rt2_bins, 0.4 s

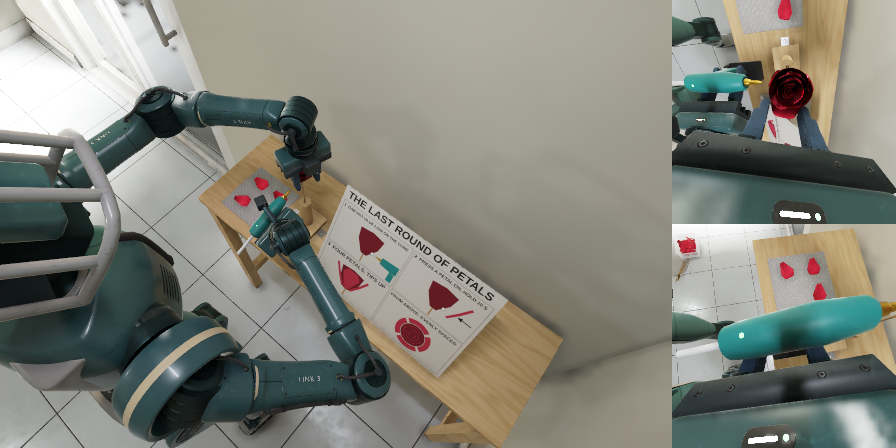R 385 -11 152, 16 60 -78, 98 -1 19, 44. L 496 -44 270, 0 0 -100, 94 -33 0, 39. Base. Camera 141 -444 1062, 35 31 -89, 65 -76 -1

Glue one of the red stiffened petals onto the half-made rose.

0 128 128 128 128 128 128 155 134 127 128 128 128 181 164 128 128 128
